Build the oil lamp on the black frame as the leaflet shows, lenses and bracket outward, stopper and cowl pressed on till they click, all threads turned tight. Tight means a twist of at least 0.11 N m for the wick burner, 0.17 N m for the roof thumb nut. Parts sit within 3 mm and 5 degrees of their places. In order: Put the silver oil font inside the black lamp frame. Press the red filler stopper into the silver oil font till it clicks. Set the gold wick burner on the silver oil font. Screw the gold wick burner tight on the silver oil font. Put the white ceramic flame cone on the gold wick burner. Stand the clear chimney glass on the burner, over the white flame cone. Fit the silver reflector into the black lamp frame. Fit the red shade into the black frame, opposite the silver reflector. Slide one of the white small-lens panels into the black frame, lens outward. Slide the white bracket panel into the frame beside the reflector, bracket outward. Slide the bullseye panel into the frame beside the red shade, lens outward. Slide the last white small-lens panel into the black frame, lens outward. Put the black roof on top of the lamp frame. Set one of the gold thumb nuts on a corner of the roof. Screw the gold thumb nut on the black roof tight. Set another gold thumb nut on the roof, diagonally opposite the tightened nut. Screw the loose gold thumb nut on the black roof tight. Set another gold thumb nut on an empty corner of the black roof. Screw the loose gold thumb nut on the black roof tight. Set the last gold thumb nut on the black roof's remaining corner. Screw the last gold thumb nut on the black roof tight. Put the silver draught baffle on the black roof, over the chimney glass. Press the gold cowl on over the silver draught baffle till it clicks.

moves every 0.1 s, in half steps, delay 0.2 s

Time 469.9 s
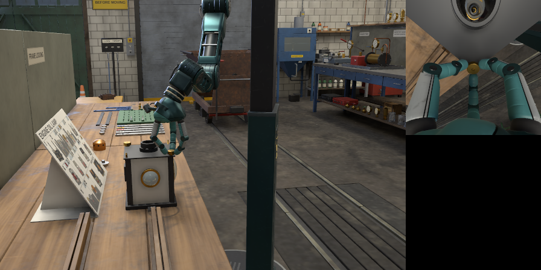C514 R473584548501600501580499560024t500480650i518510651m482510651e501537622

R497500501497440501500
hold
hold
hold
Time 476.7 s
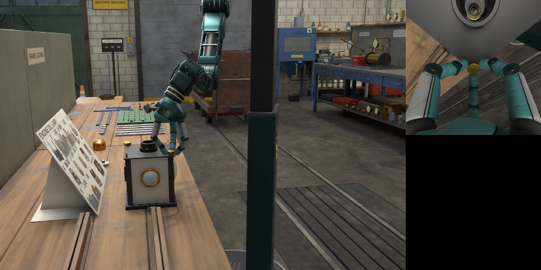C514 R473584548501600501580499560024t500480651i517510651m482510652e501537622

R500500500499438502500
R498500499
Ri501500500
hold
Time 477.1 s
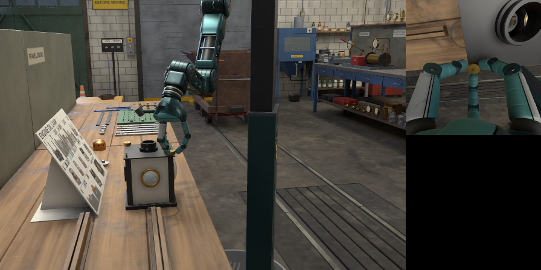C514 R473584548499600500544500590024t500480651i517510651m482511652e499540626

Rt500499502i501500502m501500501
R499500502501504498500t500501502i499499502m503499501
R499500502501508498500i498499501
R500500500500512500500t500501500i497498499m503498499
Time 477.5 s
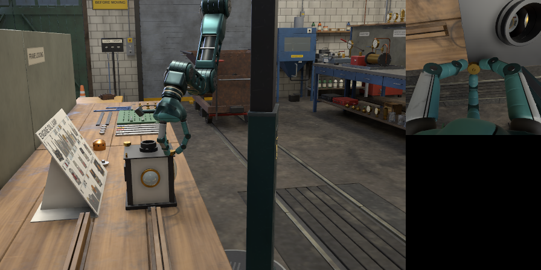C514 R473584548500600500546500589024t500480652i518510653m482510653e498540626

R500500500500522500500t500505497i492495495m509495495
R502502501500554500500t500508496i488493494m513493493
R500500500500588500500i491495495m511494494
R500500500500602500500t500508497i490494495m512493494
